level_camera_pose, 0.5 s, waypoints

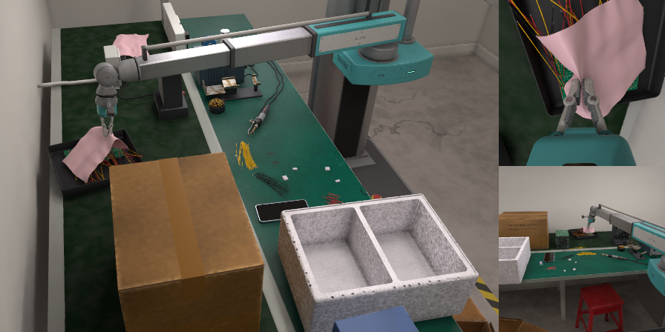R -438 1014 1424, -4 96 -29, -91 -16 -38, 3. Camera 1861, 2 62 78, 100 -3 0
R391754606496596471409484462003

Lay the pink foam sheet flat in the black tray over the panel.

R395754608511597478409501458006
